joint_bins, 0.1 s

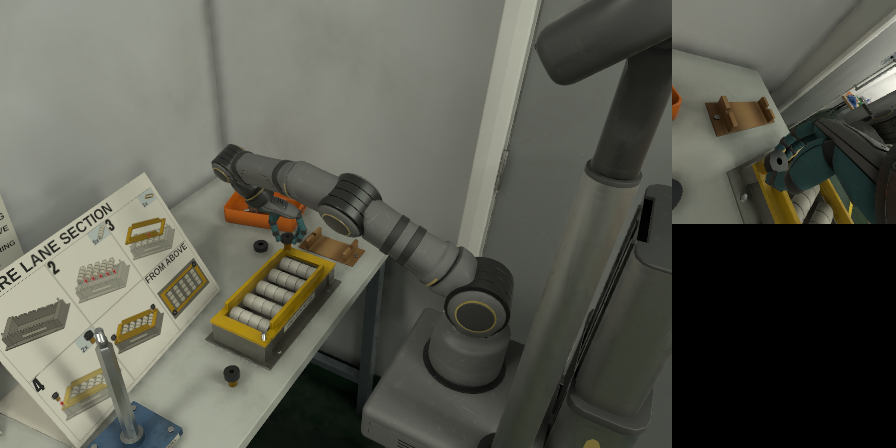R joints -10 59 -32 50 3 105 139, 511 -96 853, 0 0 -100, -90 -44 0, 23, tips 11 22 105, 20 58 105, 5 56 105. Torso joints 448. Base. Camera -45 705 1582, 39 -72 -58, -87 -49 3

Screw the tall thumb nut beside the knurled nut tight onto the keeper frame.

120 119 127 145 118 112 113 79 128 127 128 128 129 128 128 129 128 128 128 128 128
